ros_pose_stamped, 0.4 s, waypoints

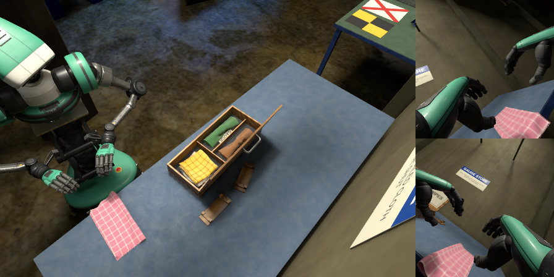R 501 -64 971, 73 38 -57, 50 27 82, 55, tips 15 12 124, 21 82 125, 4 82 125, -13 82 122, -27 84 109. L 502 66 966, 72 -39 -57, -51 27 -82, 55, tips 15 -12 125, 21 -82 125, 4 -82 125, -12 -82 122, -27 -84 109. Base. Camera 1225 117 2069, -46 34 -82, 57 82 2
right_pose: {position: {x: 0.5014, y: -0.0644, z: 0.9709}, orientation: {x: 0.457, y: 0.758, z: 0.397, w: 0.242}}
right_gripper: {position: 0.0552}
right_thumb: {thumb_x: 0.0148, thumb_y: 0.0117, thumb_z: 0.1243}
right_index: {index_x: 0.0211, index_y: 0.0820, index_z: 0.1252}
right_middle: {middle_x: 0.0039, middle_y: 0.0818, middle_z: 0.1251}
right_ring: {ring_x: -0.0129, ring_y: 0.0817, ring_z: 0.1217}
right_little: {little_x: -0.0273, little_y: 0.0842, little_z: 0.1089}
left_pose: {position: {x: 0.5018, y: 0.0662, z: 0.9664}, orientation: {x: -0.458, y: 0.759, z: -0.397, w: 0.237}}
left_gripper: {position: 0.0553}
left_thumb: {thumb_x: 0.0148, thumb_y: -0.0116, thumb_z: 0.1245}
left_index: {index_x: 0.0208, index_y: -0.0818, index_z: 0.1254}
left_middle: {middle_x: 0.0040, middle_y: -0.0820, middle_z: 0.1252}
left_ring: {ring_x: -0.0124, ring_y: -0.0822, ring_z: 0.1218}
left_little: {little_x: -0.0274, little_y: -0.0842, little_z: 0.1094}
base: {forward: 0.0000, left: 0.0000, turn_left: 0.000}

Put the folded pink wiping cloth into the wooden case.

right_pose: {position: {x: 0.5019, y: -0.0640, z: 0.9706}, orientation: {x: 0.454, y: 0.760, z: 0.399, w: 0.240}}
right_gripper: {position: 0.0549}
right_thumb: {thumb_x: 0.0150, thumb_y: 0.0120, thumb_z: 0.1240}
right_index: {index_x: 0.0211, index_y: 0.0822, index_z: 0.1257}
right_middle: {middle_x: 0.0039, middle_y: 0.0820, middle_z: 0.1249}
right_ring: {ring_x: -0.0129, ring_y: 0.0819, ring_z: 0.1217}
right_little: {little_x: -0.0271, little_y: 0.0839, little_z: 0.1097}
left_pose: {position: {x: 0.5023, y: 0.0665, z: 0.9661}, orientation: {x: -0.459, y: 0.759, z: -0.397, w: 0.236}}
left_gripper: {position: 0.0552}
left_thumb: {thumb_x: 0.0148, thumb_y: -0.0114, thumb_z: 0.1245}
left_index: {index_x: 0.0208, index_y: -0.0813, index_z: 0.1254}
left_middle: {middle_x: 0.0041, middle_y: -0.0821, middle_z: 0.1251}
left_ring: {ring_x: -0.0124, ring_y: -0.0819, ring_z: 0.1218}
left_little: {little_x: -0.0273, little_y: -0.0839, little_z: 0.1093}
base: {forward: -0.0109, left: -0.0651, turn_left: 0.106}
